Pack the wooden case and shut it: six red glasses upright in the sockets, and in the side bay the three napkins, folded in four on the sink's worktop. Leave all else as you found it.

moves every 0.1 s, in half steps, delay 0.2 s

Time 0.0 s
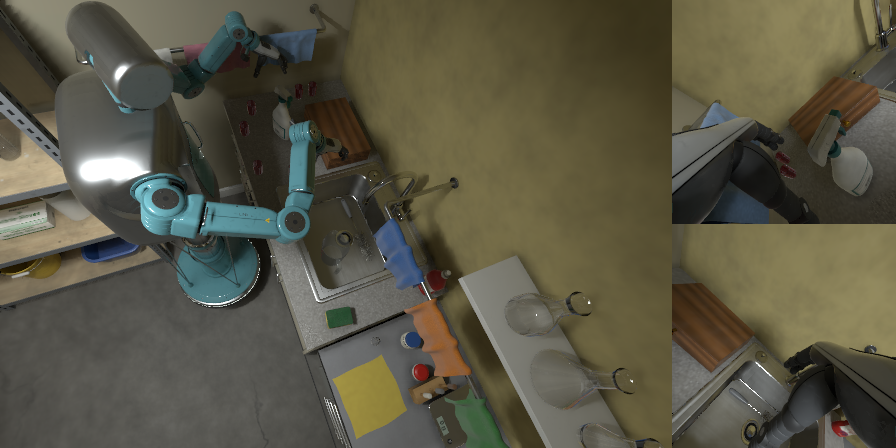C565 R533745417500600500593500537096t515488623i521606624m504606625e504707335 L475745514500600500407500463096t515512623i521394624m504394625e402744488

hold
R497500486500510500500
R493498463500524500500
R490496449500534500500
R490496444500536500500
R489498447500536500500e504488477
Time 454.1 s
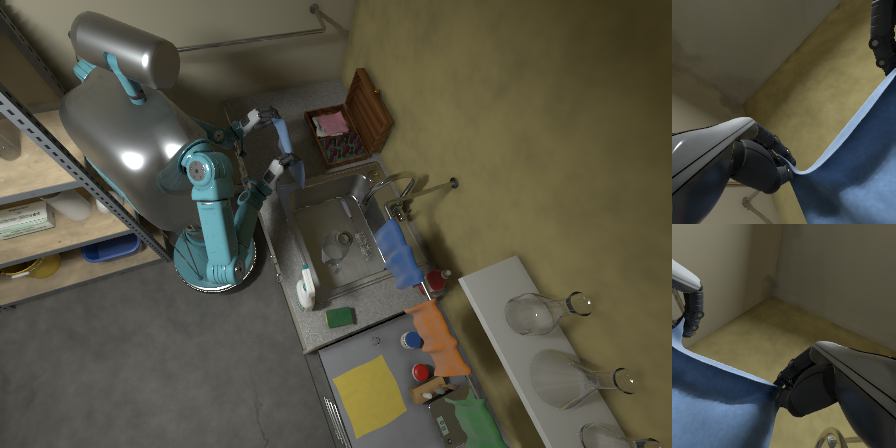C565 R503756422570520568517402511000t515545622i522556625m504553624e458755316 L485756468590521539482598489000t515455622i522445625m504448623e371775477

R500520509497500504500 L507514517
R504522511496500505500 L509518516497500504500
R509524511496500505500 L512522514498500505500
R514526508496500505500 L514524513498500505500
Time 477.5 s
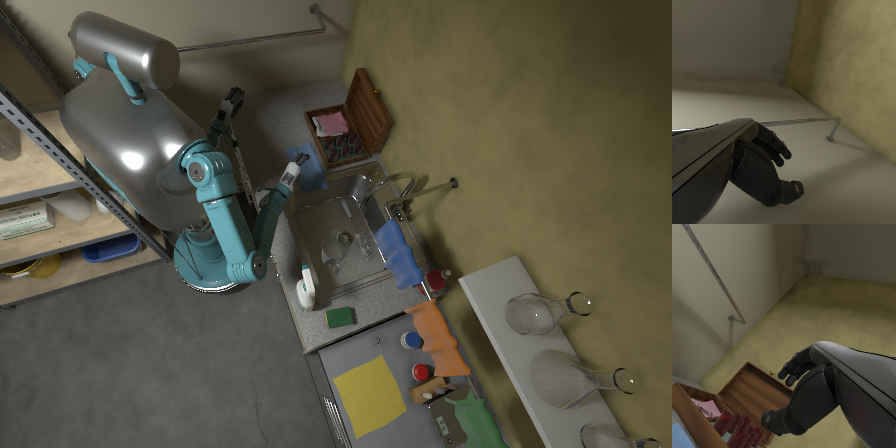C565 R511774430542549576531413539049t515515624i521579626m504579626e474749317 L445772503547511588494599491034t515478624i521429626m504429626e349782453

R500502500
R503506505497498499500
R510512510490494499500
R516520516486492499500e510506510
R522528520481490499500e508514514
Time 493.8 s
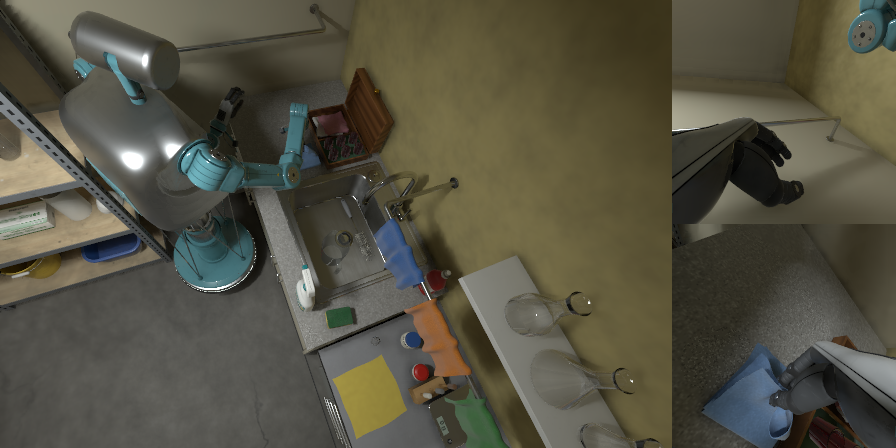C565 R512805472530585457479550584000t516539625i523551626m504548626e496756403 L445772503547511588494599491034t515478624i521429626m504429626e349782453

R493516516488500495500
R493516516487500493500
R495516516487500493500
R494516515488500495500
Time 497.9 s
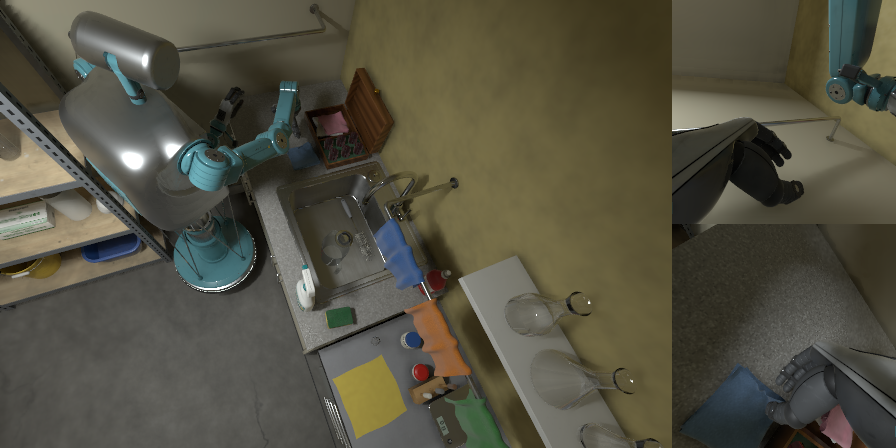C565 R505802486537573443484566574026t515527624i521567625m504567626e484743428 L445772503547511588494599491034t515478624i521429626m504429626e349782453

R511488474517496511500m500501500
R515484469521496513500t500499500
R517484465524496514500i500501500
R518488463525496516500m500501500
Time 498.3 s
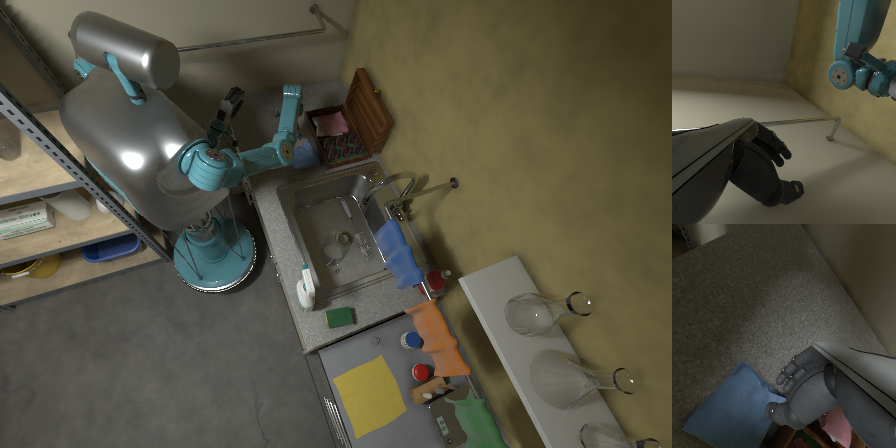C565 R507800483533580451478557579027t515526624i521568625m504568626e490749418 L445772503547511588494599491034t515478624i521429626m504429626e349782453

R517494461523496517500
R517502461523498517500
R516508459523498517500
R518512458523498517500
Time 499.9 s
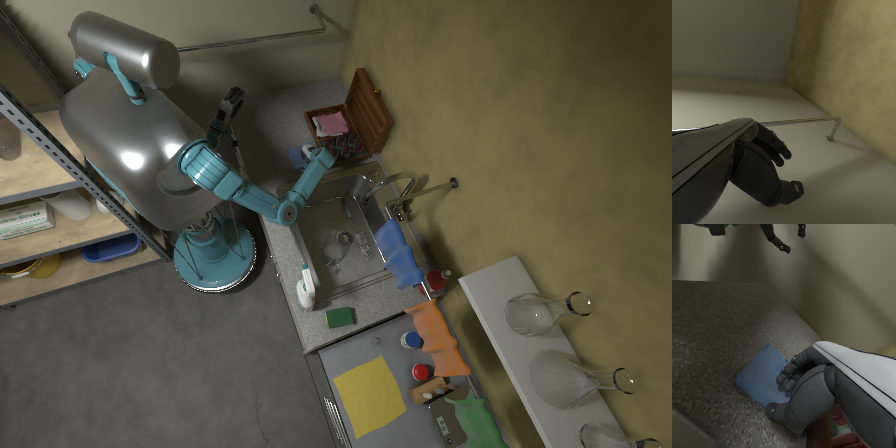C565 R517812458497600508463492593029t515525624i521569625m504569626e495765372 L445772503547511588494599491034t515478624i521429626m504429626e349782453

hold
hold
hold
R499502498
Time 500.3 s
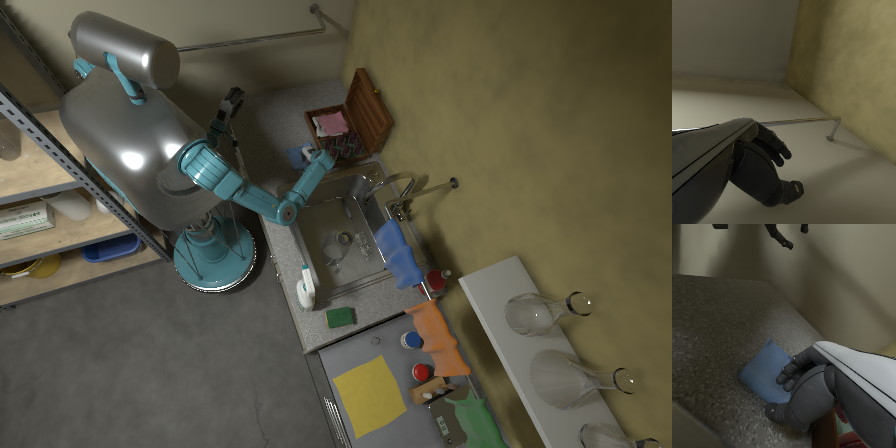C565 R518814458497600508463492593029t515525624i521569625m504569626e494765373 L445772503547511588494599491034t515478624i521429626m504429626e349782453

R499506498
R501508497
R500508500t500502500i500498500m500498500
Rt500506499i500497499m500497499
Rt501514497i500492498m500495498
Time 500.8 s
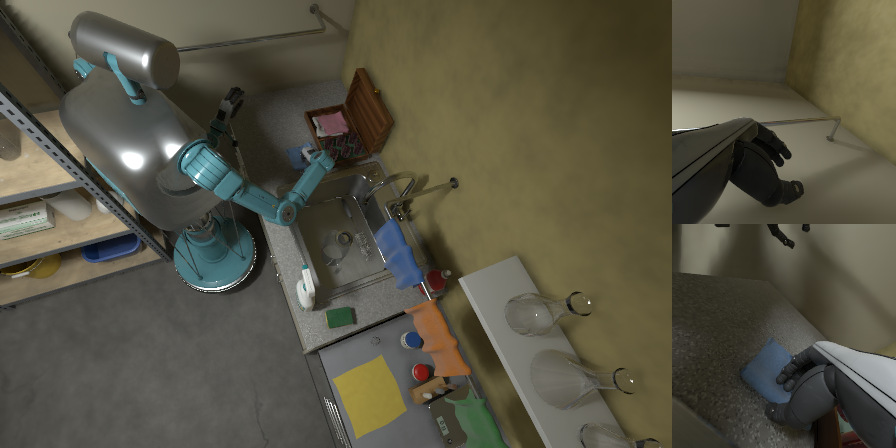C565 R518816458497600508463492593029t515525624i521569625m504569626e494765373 L445772503547511588494599491034t515478624i521429626m504429626e349782453

R499502503497498499500t502522493i499487496m500492497
Rt503524491i499484495m501491497
R500500500497500499500t502518493m501493498
Ri500491497m500495499
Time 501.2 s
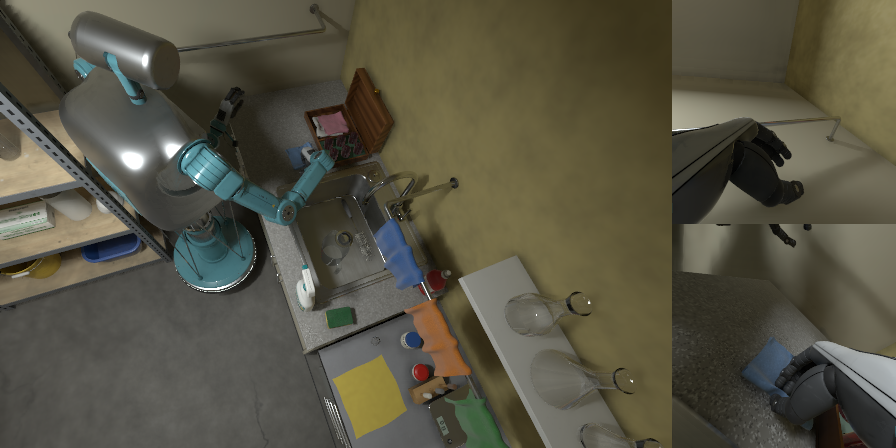C565 R517816458497600507462493592005t516541620i521559623m504562623e494765373 L445772503547511588494599491034t515478624i521429626m504429626e349782453

R500500500497500499500t501512495i500489496m500495499
R500500500497500499500t501513495i500488496m500495499
R500500500497500499500i499487496m500495499
R500500500497500499500t501514494i499486495m500494498
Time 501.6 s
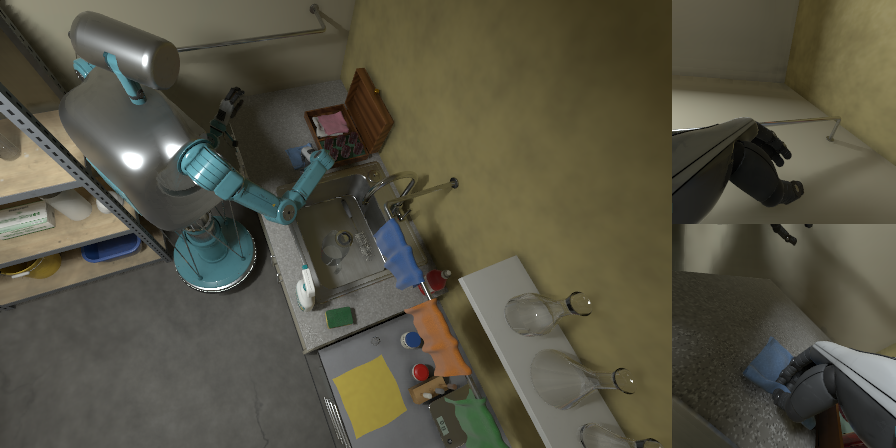C565 R517816458498600505463495593000t517544620i521559623m504558623e494765374 L445772503547511588494599491034t515478624i521429626m504429626e349782453

R500500500496500497500t501515494i499485495
Rm500494498
R501500502497500499500t501516493
Rt501517493i499484494m501493498
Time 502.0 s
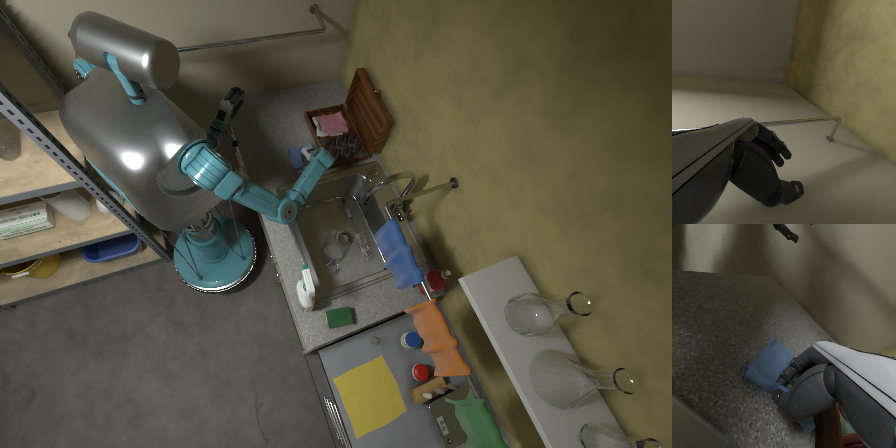C565 R517816458499600503463497593000t517544620i521559624m504557623e495765374 L445772503547511588494599491034t515478624i521429626m504429626e349782453

hold
Rt502518492i500483493
Rm500493496
hold
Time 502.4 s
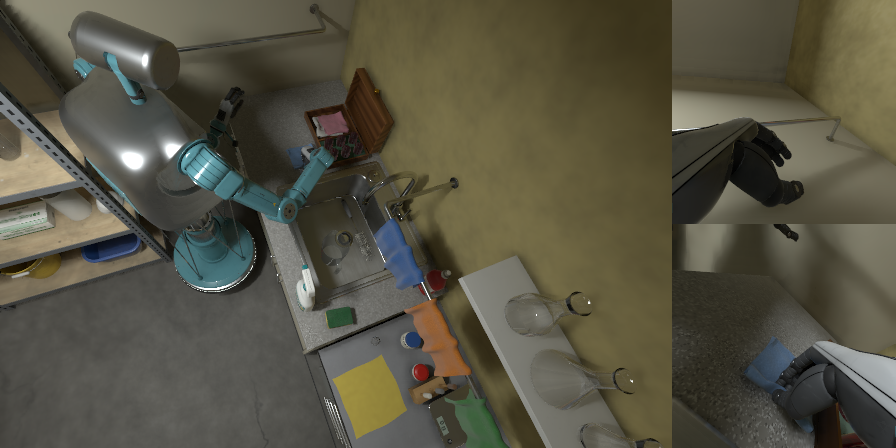C565 R518816458499600502463498593000t516544621i520559625m505556624e495764375 L445772503547511588494599491034t515478624i521429626m504429626e349782453

Rt501519491i498483493m500492496
Rm500493497
hold
Ri498483493
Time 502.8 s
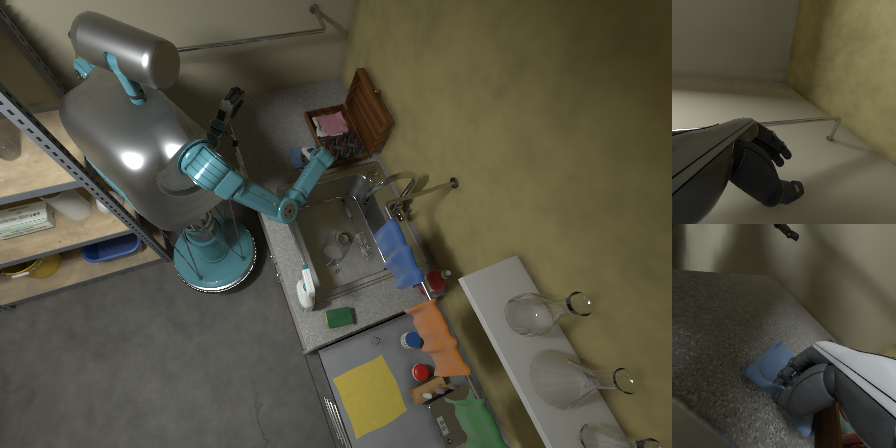C565 R518816458499600502463498593000t517544621i523558625m504553623e495764375 L445772503547511588494599491034t515478624i521429626m504429626e349782453

hold
R498498501
R498492501m500495498
R499488503503500501500i497483493
R498484505505500502500
R498480505505500502500t501519491m501495498
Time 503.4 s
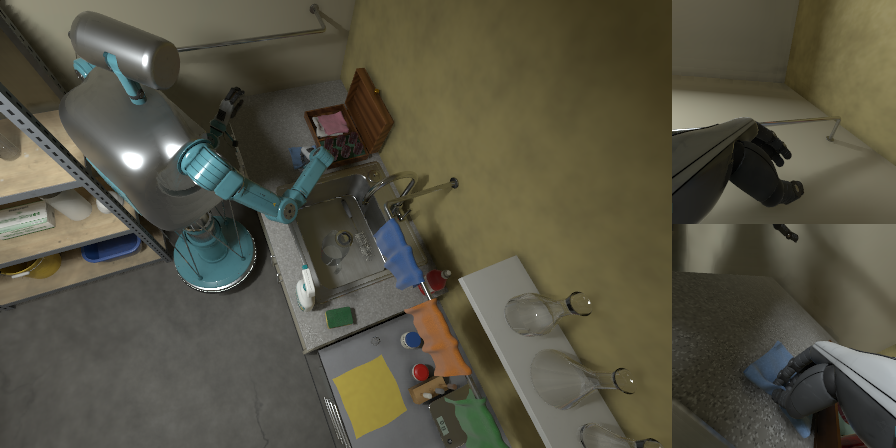C565 R517815458499600502463498593000t517544621i523557625m504553623e495764374 L445772503547511588494599491034t515478624i521429626m504429626e349782453

R498478505505500502500
R498478505505500502500i500482492
R497482504505500502500
R497484504504500503500t502520491
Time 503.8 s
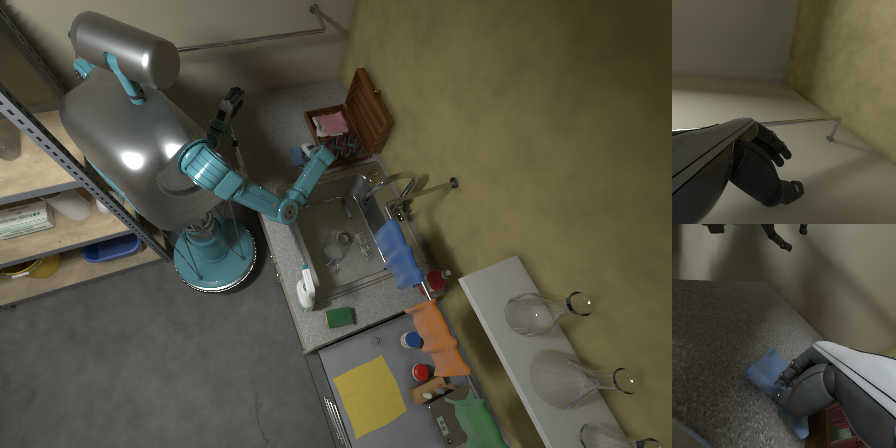C565 R517811459498600506463493592000t516544621i520558625m504552623e495764374 L445772503547511588494599491034t515478624i521429626m504429626e349782453

R497486504
R500488504503500501500i496483493m500494498
R501494502
R500498500m500494497
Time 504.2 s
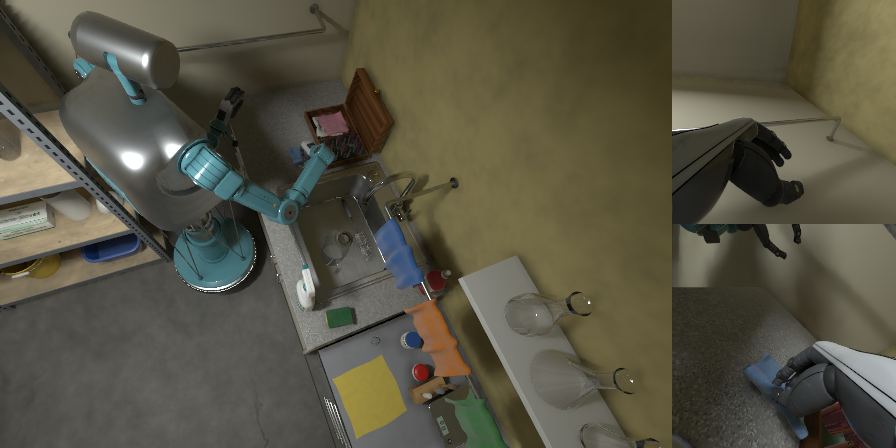C565 R516807460497600509463491592000t517544622i524557625m504553623e495764373 L445772503547511588494599491034t515478624i521429626m504429626e349782453

Rt502521490i497482492m501494497
R500500500i497481492
hold
hold
Rm500494497
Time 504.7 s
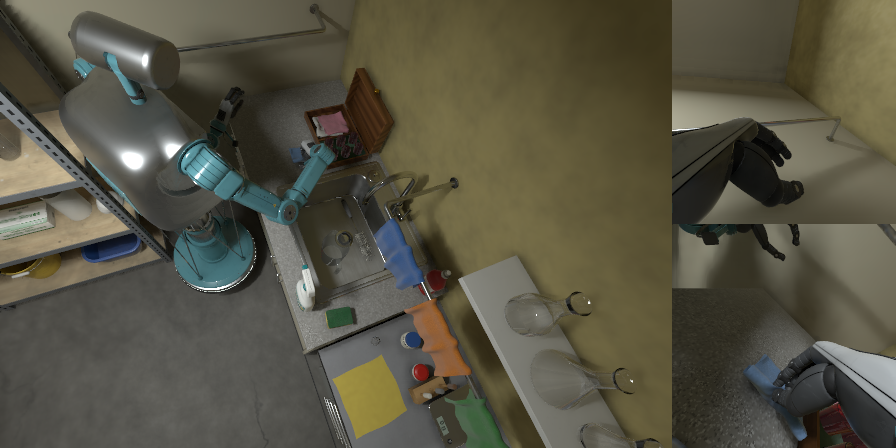C565 R516807460496599509463490592000t516544622i521557625m505552624e496764373 L445772503547511588494599491034t515478624i521429626m504429626e349782453

hold
hold
R499494503
R498488505500502500500
R496484509503502501500
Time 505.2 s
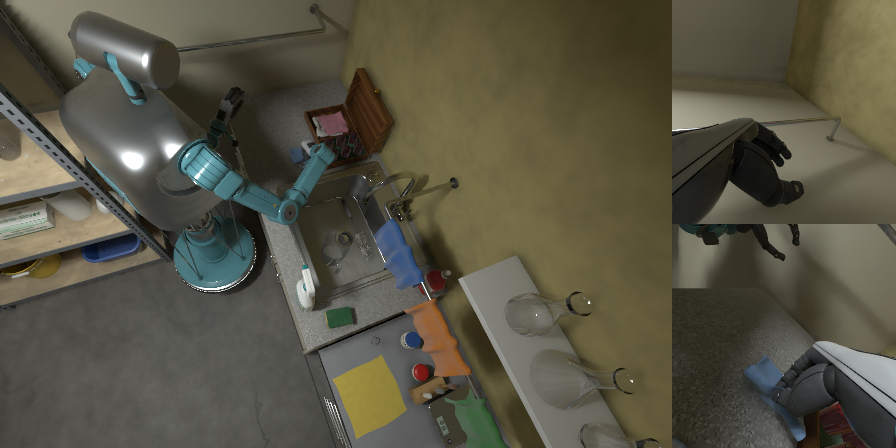C565 R516807461496599509463490592000t516544622i517558626m504551623e496764373 L445772503547511588494599491034t515478624i521429626m504429626e349782453

R495480512503502501500
R494474515501504502500
R493470516501504502500
R493470516503504501500
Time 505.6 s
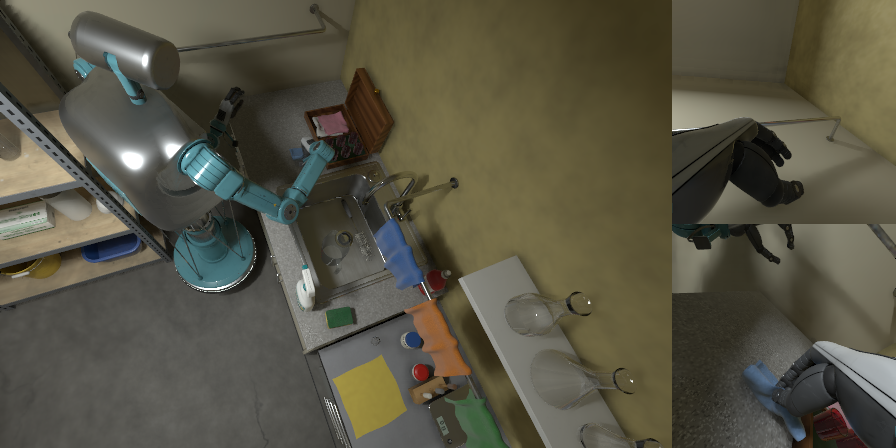C565 R516803463496599511464489593000t516544622i517558626m504551623e496764374 L445772503547511588494599491034t515478624i521429626m504429626e349782453

R493470516502506499500
R492470514502506499500
R492468514501506502500
R493468513501508502500
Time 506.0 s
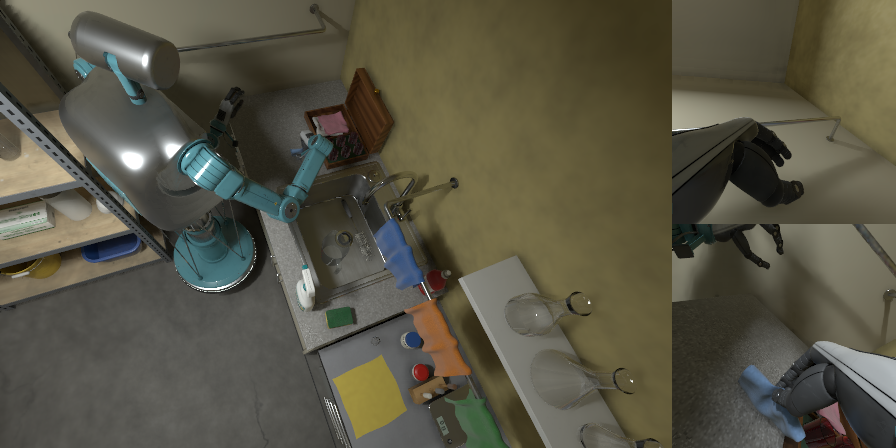C565 R514796466497599512468488594000t516544622i517558626m504551623e496763375 L445772503547511588494599491034t515478624i521429626m504429626e349782453

R493468513503510501500
R492468511503510501500
R494468510500512500500
R494468510500514500500
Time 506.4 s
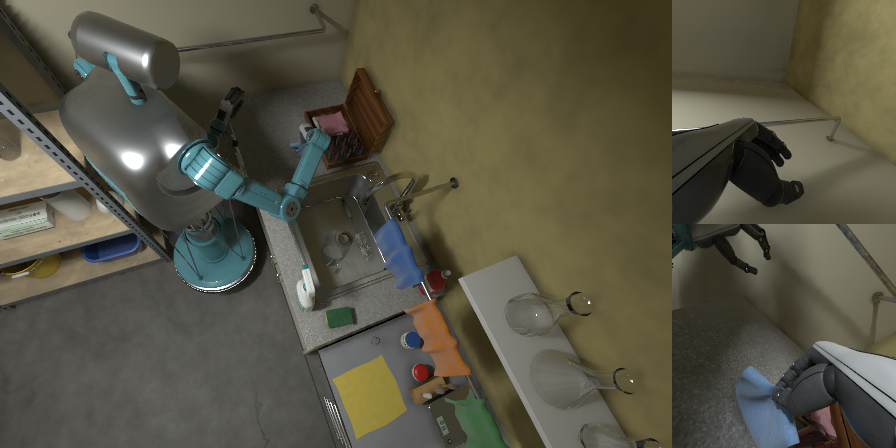C565 R512790469496599513474486596000t516544622i517558626m504551623e497763376 L445772503547511588494599491034t515478624i521429626m504429626e349782453

R494468510500514500500
R495468507500516500500
R497468506500516500500
R498470505503516501500
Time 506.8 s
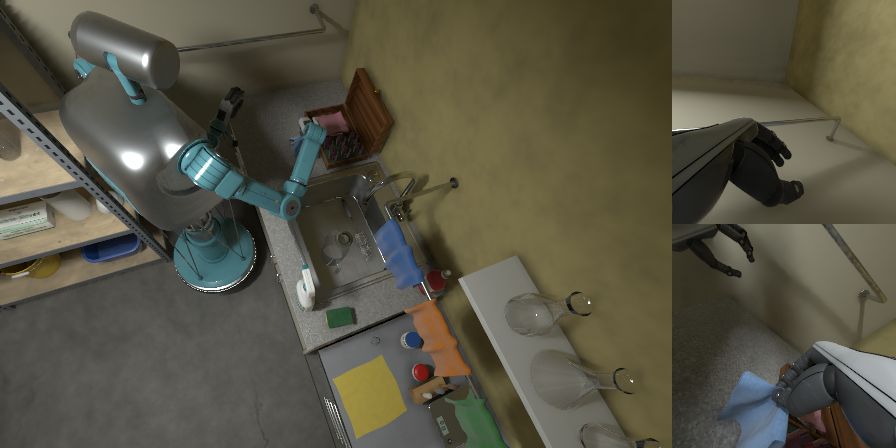C565 R511783471498599513483486598000t516544622i517558626m504551623e497762377 L445772503547511588494599491034t515478624i521429626m504429626e349782453

R498474505503516501500
R497478504500514500500
R497482504499510498500
R499486503500506500500
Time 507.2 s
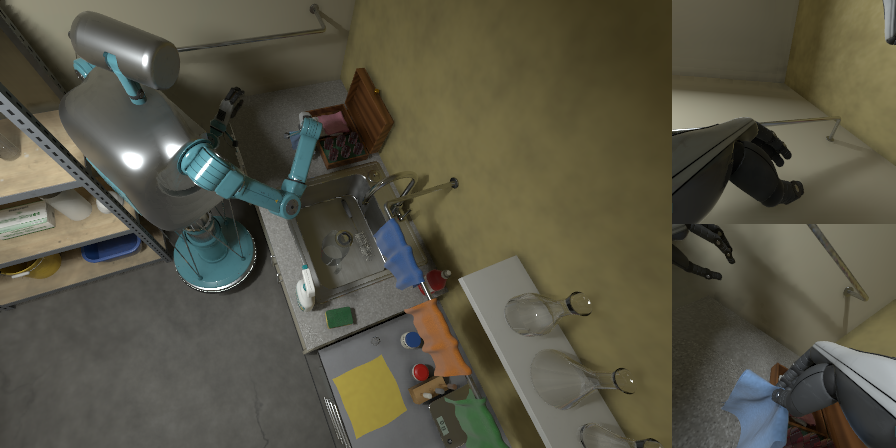C565 R511776472499599515496485599000t516544622i517558626m504551623e497762379 L445772503547511588494599491034t515478624i521429626m504429626e349782453

R499490503500504500500
hold
R500498500500502500500
hold
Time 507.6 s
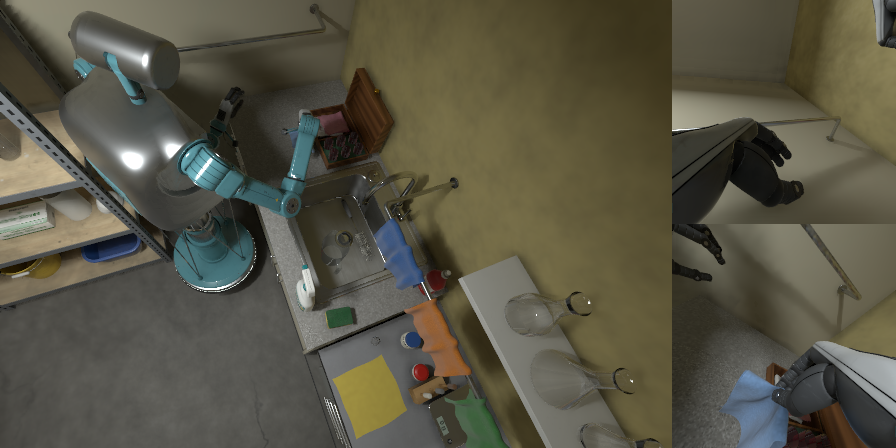C565 R511774472500599514500486599000t516544622i517558626m504551623e498762380 L445772503547511588494599491034t515478624i521429626m504429626e349782453

hold
hold
hold
hold
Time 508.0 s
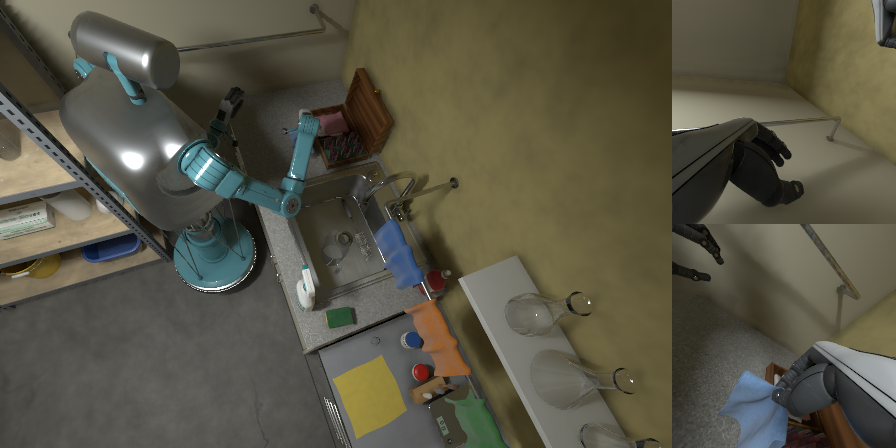C565 R511774472500599515500485599000t516544622i517558626m504551623e497762380 L445772503547511588494599491034t515478624i521429626m504429626e349782453

hold
hold
hold
hold
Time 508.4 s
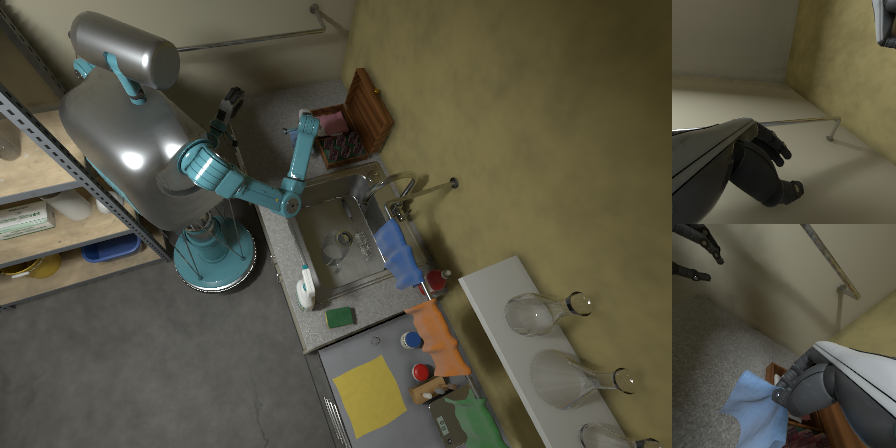C565 R511774472500599515500485599000t516544622i517558626m504551623e497762380 L445772503547511588494599491034t515478624i521429626m504429626e349782453

B500500502
B500500512
B501501530
B501501546
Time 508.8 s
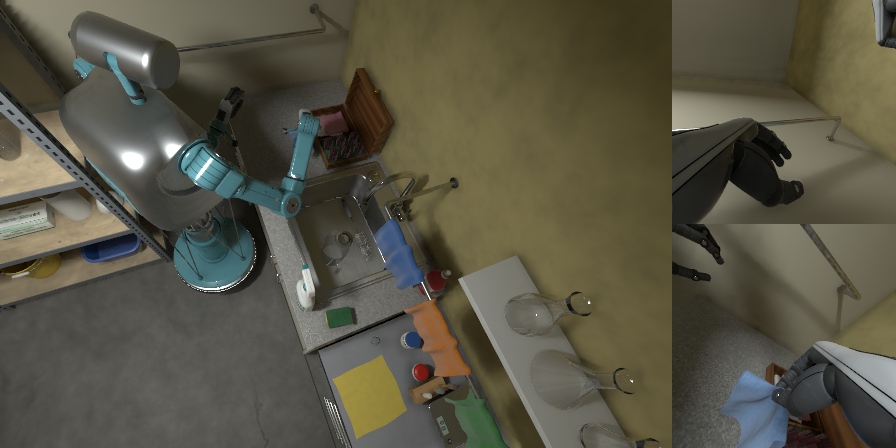C565 R510774473500599515500485599000t516544622i517558626m504551623e498762380 L445772503546511588494599491034t515478624i521429626m504429626e349782453

B502501555
B502501556
B501501548
B501501532
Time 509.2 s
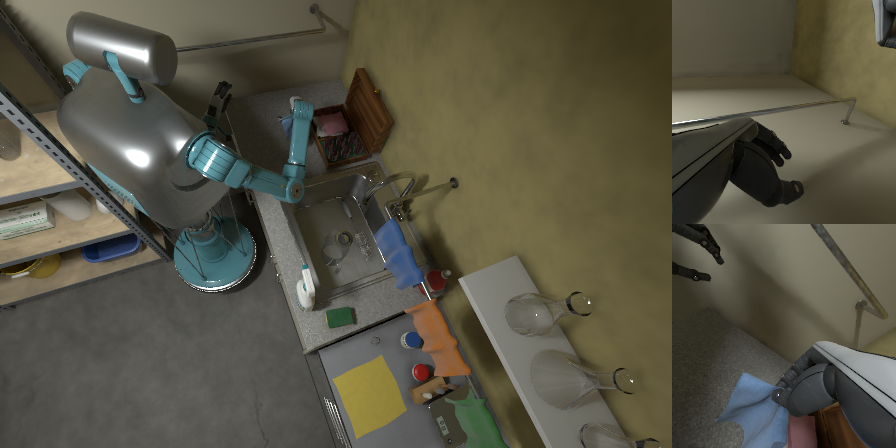C565 R500774490498599514486486598000t516544622i517558626m504551623e500762393 L430772510533511594496599490034t515478624i521429626m504429626e343782448

B500501514
hold
hold
hold
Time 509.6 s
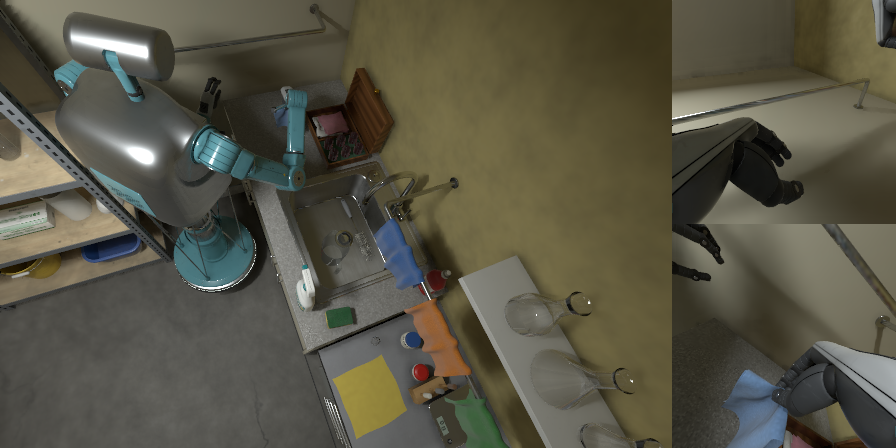C565 R492774498497599514478486596000t516544622i517558626m504551623e501762405 L421772513526511596496599490034t515478624i521429626m504429626e339782443

hold
hold
hold
R500498500 L500498500
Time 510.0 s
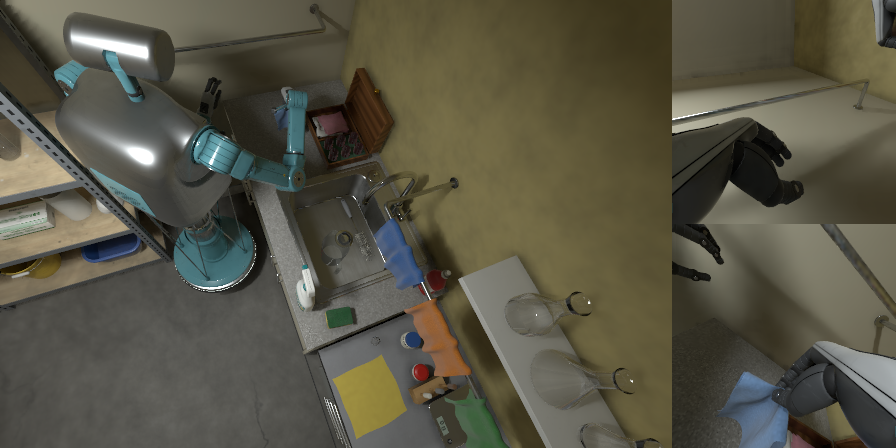C565 R492774498497599514478485596000t516544622i517558626m504551623e501762405 L422772513526511596496599490034t515478624i521429626m504429626e339782443

Re506510506 Le499514498
R500498500e509518511 L500498500e498526497
Re510524515 Le497534495
Re511524517 L500498500e498536497
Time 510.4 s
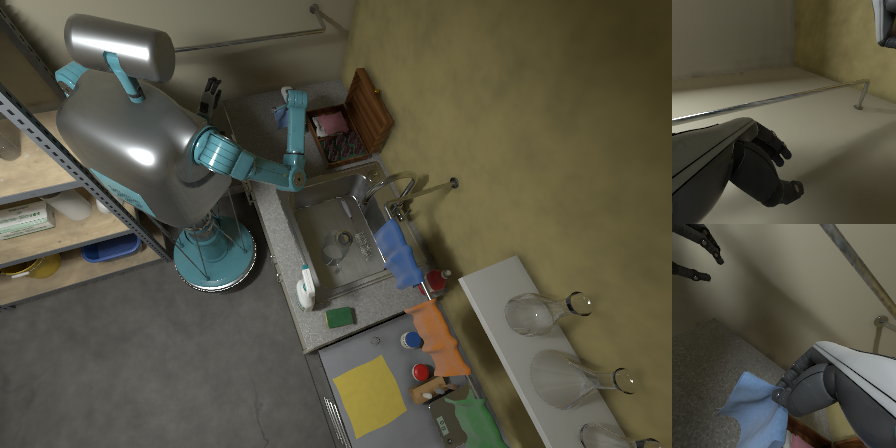C565 R492774498497599514478486596000t516544622i517558626m504551623e501762405 L422772513526511596496599490034t515478624i521429626m504429626e339783442

Re511526517 Le498538497
Re511524517 Le500536496
R500500500e510520513 L500500500e501530497
Re508516510 Le502524499
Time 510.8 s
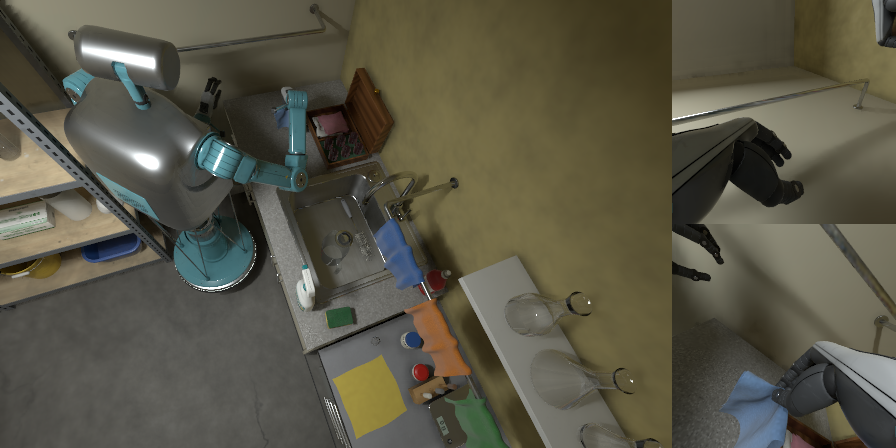C565 R492774498497599514478485596000t516544622i517558626m504551623e503768408 L422772513526511596496599490034t515478624i521429626m504429626e339790441

R500502500 L500502500
hold
hold
hold
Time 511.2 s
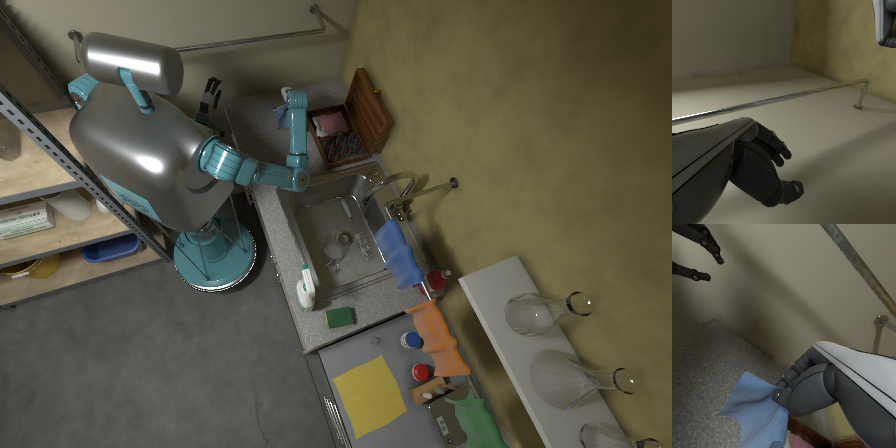C565 R492774498497599514478485596000t516544622i517558626m504551623e505771410 L422772513526511596496599490034t515478624i521429626m504429626e339795441

hold
hold
R503500501500504500500 L500500500
R505500502498508501500
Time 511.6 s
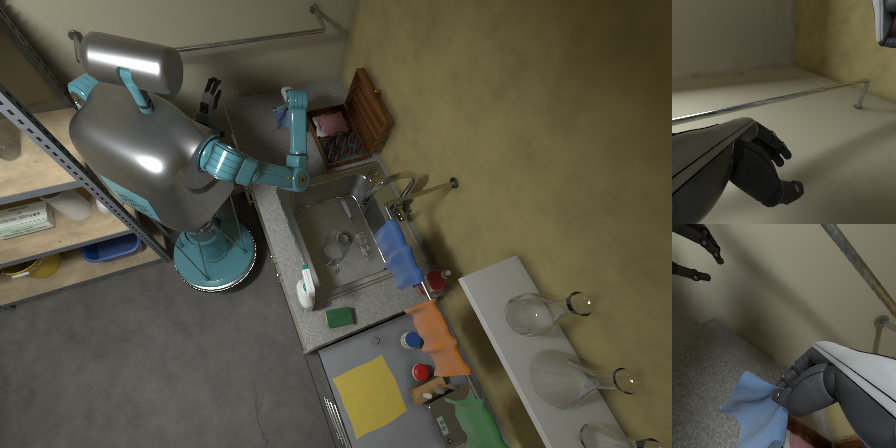C565 R492774498497599514478486596000t516544622i517558626m504551623e505771410 L422772513526511596496599490034t515478624i521429626m504429626e339795441

R508498502497512502500
R512498505497516502500
R516500505496520500500
R516500505496522500500
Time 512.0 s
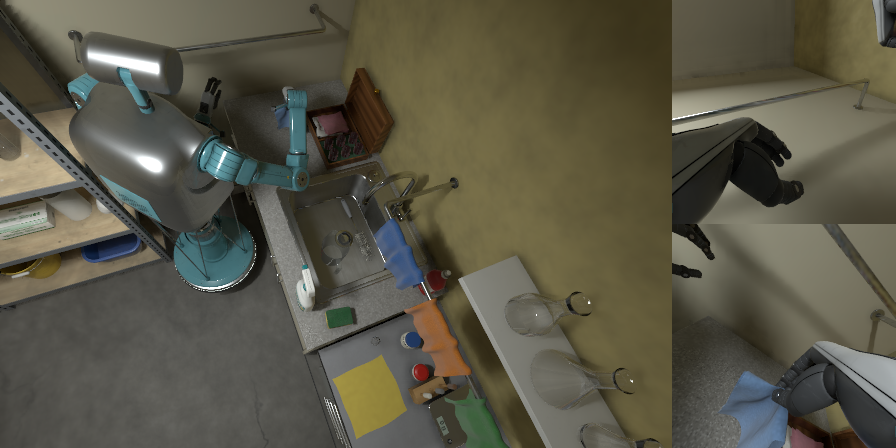C565 R494774498497599513485487598000t516544622i517558626m504551623e504771411 L422772513526511596496599490034t515478624i521429626m504429626e339795441

R516498505497522502500
R516498505495524503500
R517498506494524501500
R516498505496522500500
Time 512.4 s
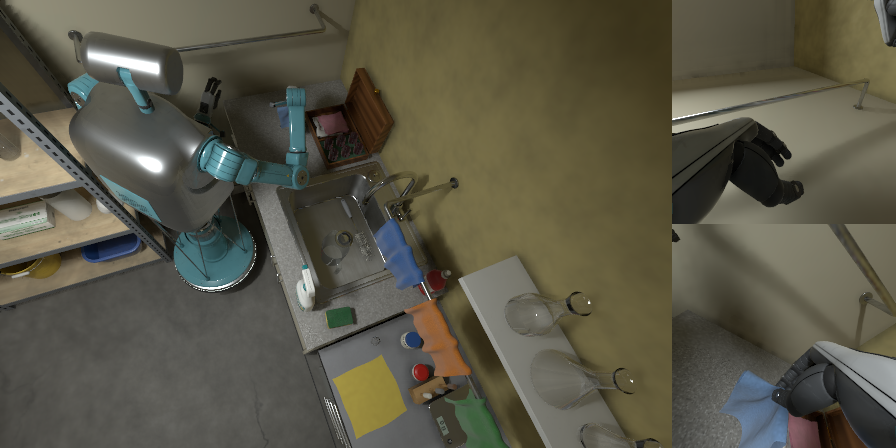C565 R497774499498599510500490599000t516544622i517558626m504551623e504770412 L422772513526511596496599490034t515478624i521429626m504429626e339795441

R516500505496522500500
R516500505497522502500
R517498506497522502500
R518498504494522501500
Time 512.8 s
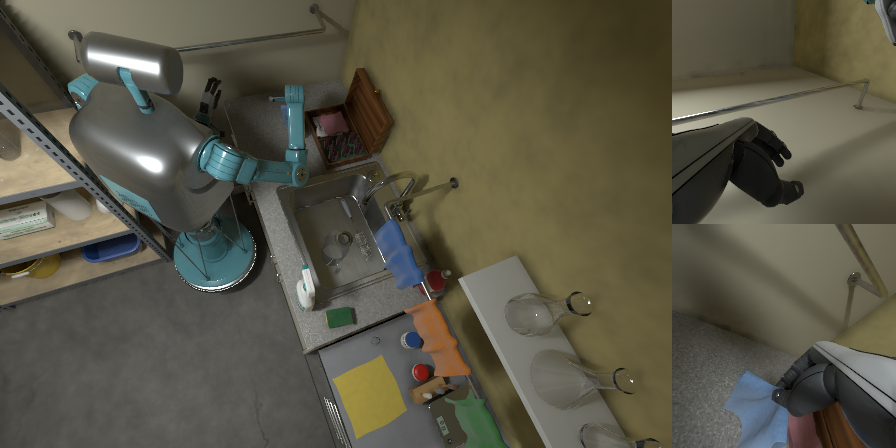C565 R501773500498600507517494598000t516544622i517558626m504551623e504770415 L422772513526511596496599490034t515478624i521429626m504429626e339795441

R516500505494524501500
R516498505497524502500
R517498506497522502500
R519500505494522501500
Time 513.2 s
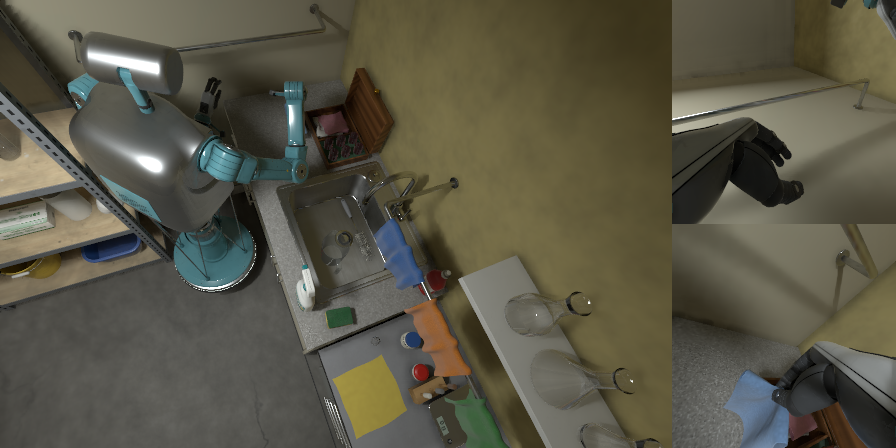C565 R504773501497600504534497594000t516544622i517558626m504551624e503768418 L422772513526511596496599490034t515478624i521429626m504429626e339795441

R519502505497522502500
R519500505497522502500
R519502505497522502500
R520502507497524504500
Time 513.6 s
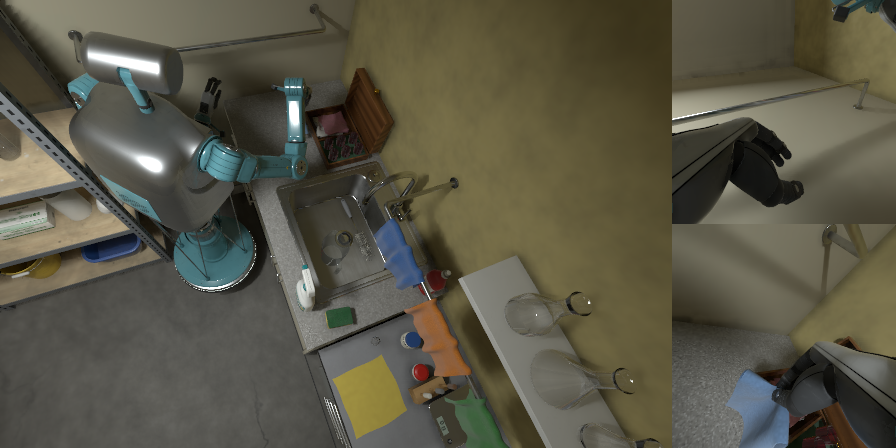C565 R508773502496600501549501587000t516544622i517558626m504552624e503767421 L422772513526511596496599490034t515478624i521429626m504429626e339795441

R520502507497524504500
R520502507499522503500
R520502507498522501500
R522502506497522502500
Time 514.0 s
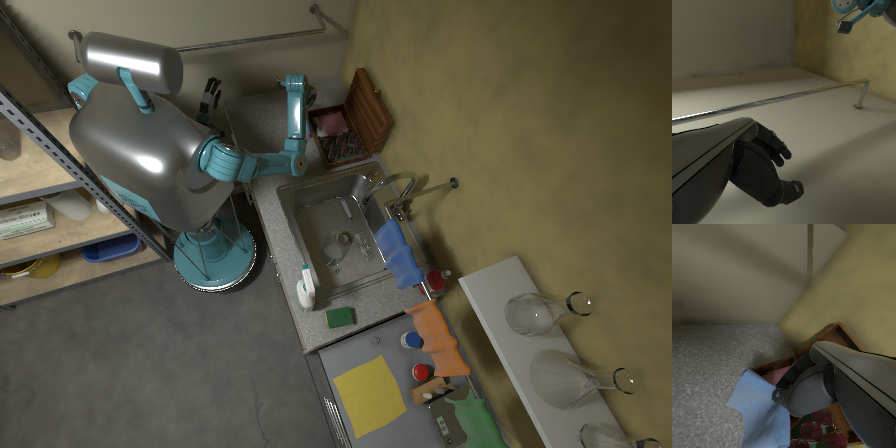C565 R512773504493600500563504578000t516544622i517558626m504552624e502766424 L422772513526511596496599490034t515478624i521429626m504429626e339795441

R519502505497522504500
R517502506497520504500
R516500505498518501500
R514500504498514501500
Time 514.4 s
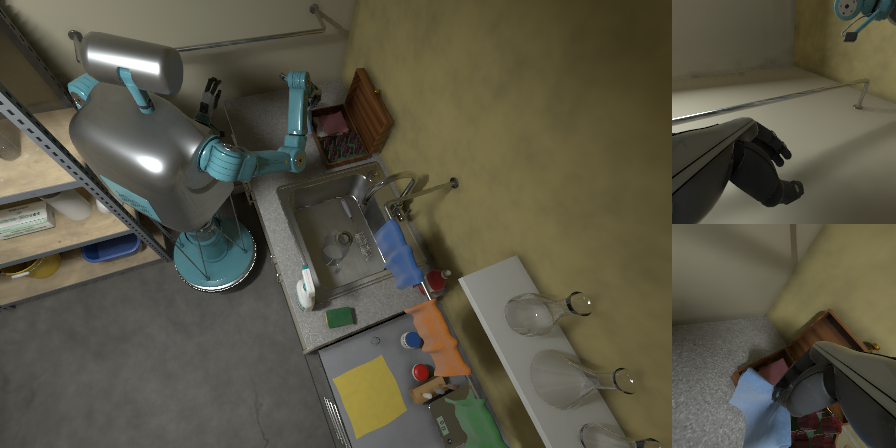C565 R517774505491600499574507567000t516544622i517558626m504552624e501764427 L422772513526511596496599490034t515478624i521429626m504429626e339795441

R510502501498510501500
R505500502500506500500
R503500501500504500500
hold
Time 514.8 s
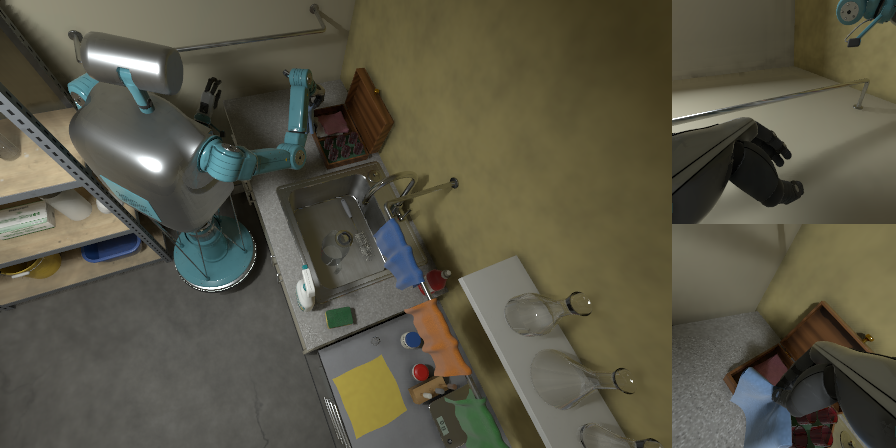C565 R519774506490599499580509560000t516544622i517558626m504552624e500763430 L422772513526511596496599490034t515478624i521429626m504429626e339795441

hold
hold
hold
hold
R499504503
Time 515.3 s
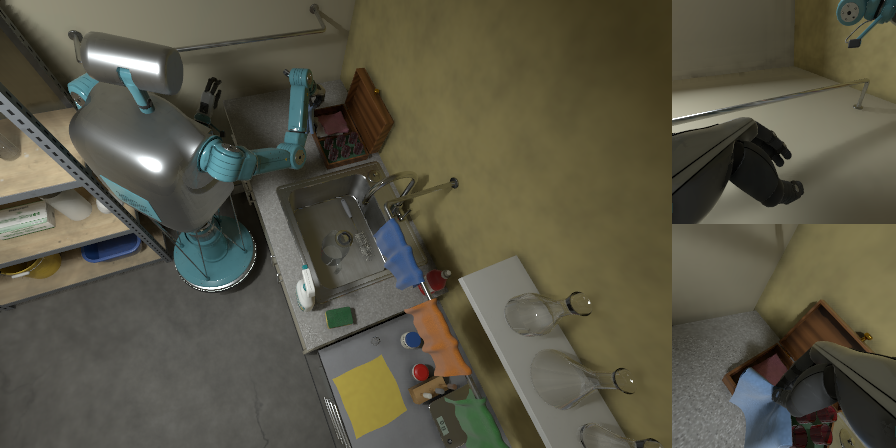C565 R519774506490599499581509559000t516544622i517558626m504552624e500763430 L422772513526511596496599490034t515478624i521429626m504429626e339795441

R498508505497502499500
R498514508494502497500
R498516508493502495500
R500522509494502494500
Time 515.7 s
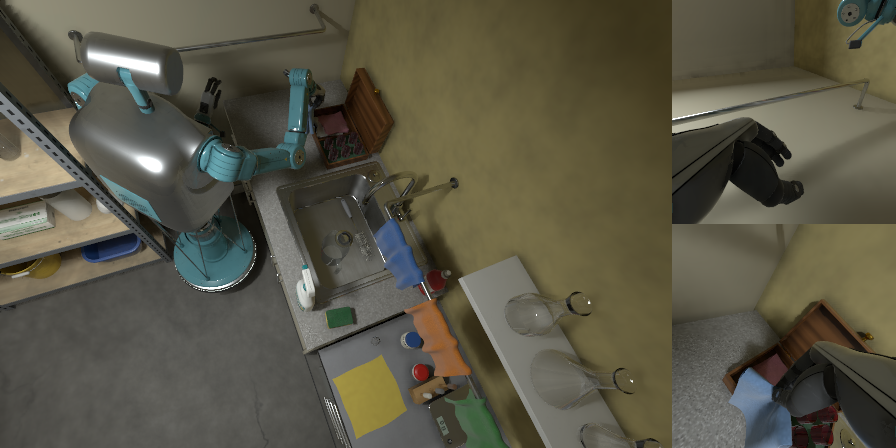C565 R519775506490600498581509558000t516544622i517558626m504552624e500763430 L422772513526511596496599490034t515478624i521429626m504429626e339795441

R503524510495502496500
R508524510494502497500
R510520510
R513518511496502497500
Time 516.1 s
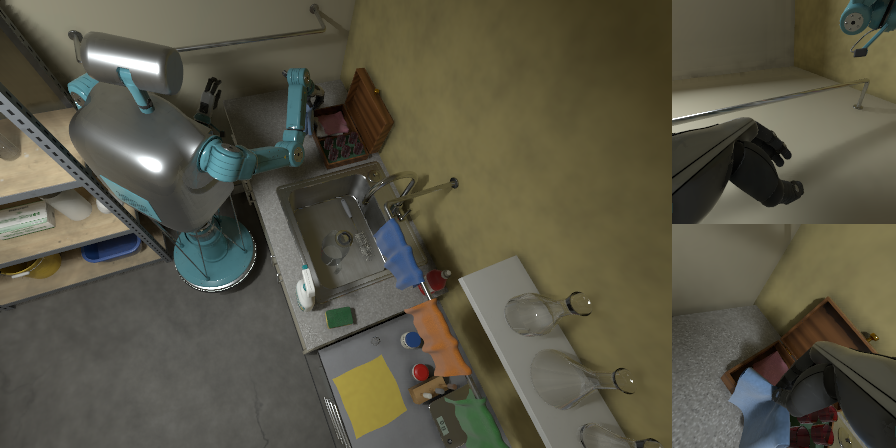C565 R519779508494600494582509557000t516544622i517558626m504552624e499762432 L422772513526511596496599490034t515478624i521429626m504429626e339795441

R517518509
R519516510499502498500
R521514509
R521512509
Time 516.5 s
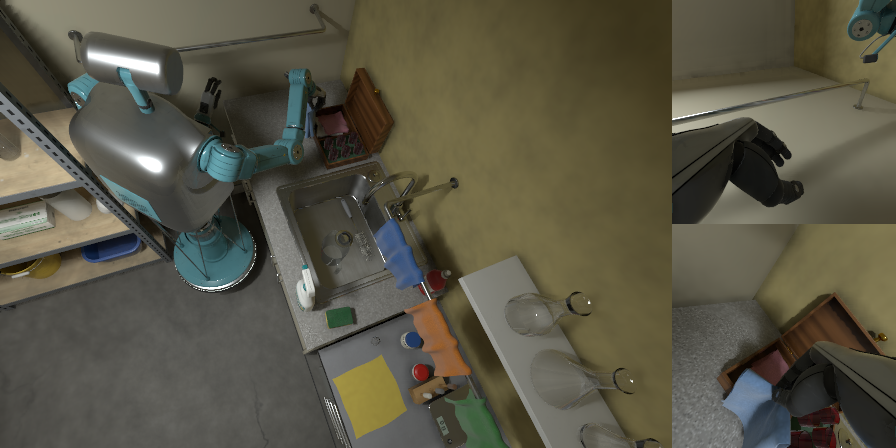C565 R522783510495599491583509555000t516544622i517558626m504552624e498761434 L422772513526511596496599490034t515478624i521429626m504429626e339795441

R523510508502502499500
R523510508
R524510510
R524510510503500501500
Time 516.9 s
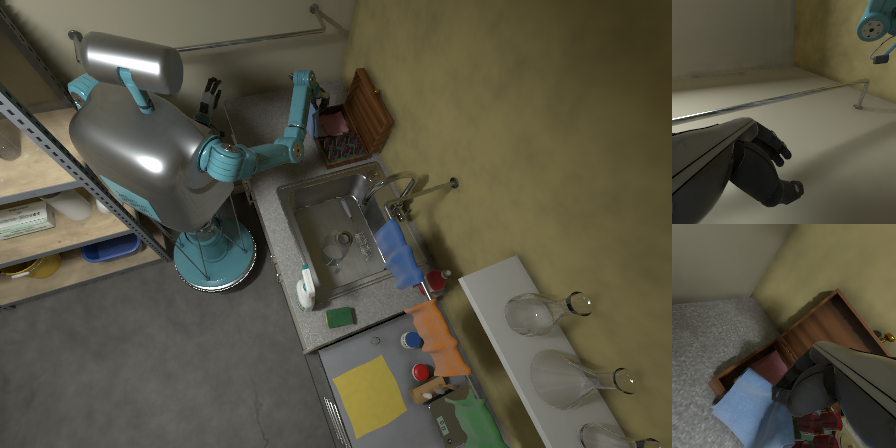C565 R527786512495599491583509554000t516544622i517558626m504552624e498760434 L422772513526511596496599490034t515478624i521429626m504429626e339795441

R521510509
R522512506
R521512509502500499500
R523512508504502500500
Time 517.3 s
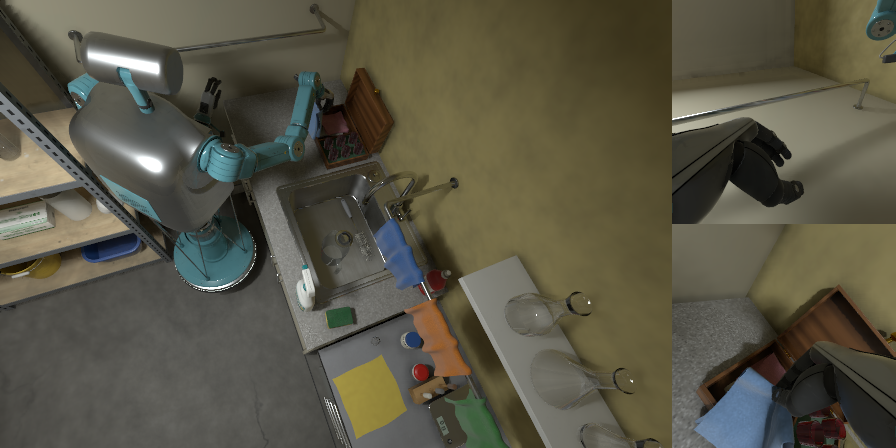C565 R532788514495600492584509554000t516544622i517558626m504552624e499758435 L422772513526511596496599490034t515478624i521429626m504429626e339795441

R521510509
R523512508504500500500
R521512509
R523512508503500498500
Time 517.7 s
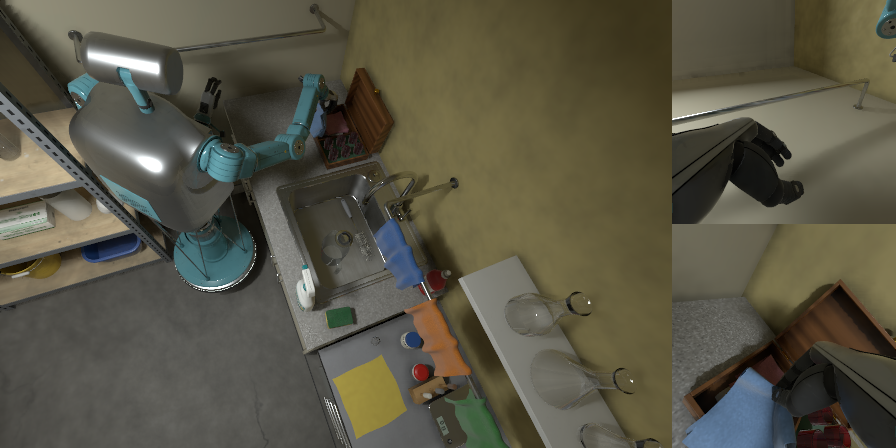C565 R536791516495600494584508554000t516544622i517558626m504552624e499757436 L422772513526511596496599490034t515478624i521429626m504429626e339795441

R521512509503500498500
R520514507504500500500
R520514507506500499500
R520512507
